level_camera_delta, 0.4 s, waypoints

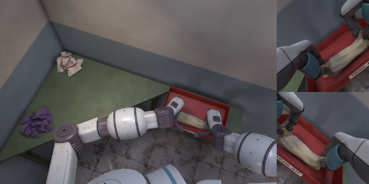R 369 1229 400, 4 99 10, 21 -11 97, 0, tips 18 45 152, 28 64 155, 6 54 151. L 197 1234 467, 4 99 9, -51 10 -86, 0, tips 20 -44 153, 28 -64 155, 6 -59 152. Base. Camera 1286, 0 90 43, 100 0 0

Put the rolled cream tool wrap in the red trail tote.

R497500489483500506500t507526490i501478491m500497499 L495500490484501507500t504474490i500520491m500504497 B500500500
